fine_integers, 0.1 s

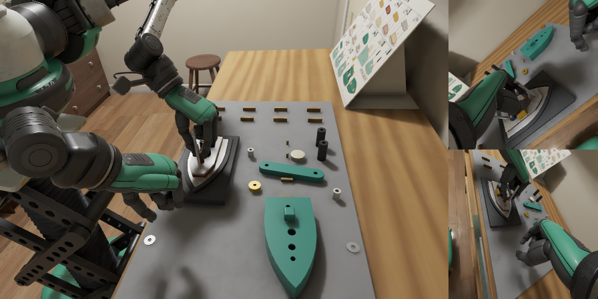R 427 -201 93, -1 0 -100, 67 74 0, 7, tips 15 31 124, 15 63 125, 7 43 74, -10 40 66, -22 40 59. L 446 -22 70, -1 -10 -100, -98 18 -1, 0, tips 15 -37 124, 17 -55 126, 7 -44 67, -10 -41 59, -22 -41 54. Base. Camera 615 -492 442, -19 78 -60, 98 18 -9
42723,-20148,9258,-11328,-29207,-15,714,1481,3098,12422,1518,6303,12538,670,4322,7398,-985,4000,6572,-2157,3956,5941,44591,-2191,7022,19670,-23593,1038,0,1546,-3749,12393,1659,-5503,12564,673,-4391,6665,-1015,-4101,5927,-2183,-4122,5395,0,0,0

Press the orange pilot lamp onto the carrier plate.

42729,-20146,9248,-11325,-29205,-15,707,1480,3108,12422,1513,6364,12494,665,4327,7415,-986,4000,6527,-2138,3958,5944,44595,-2183,6387,19676,-23590,846,6,1701,-4764,12092,1812,-4501,12224,673,-4391,6454,-1012,-4199,5719,-2183,-4221,5195,8,-10,1
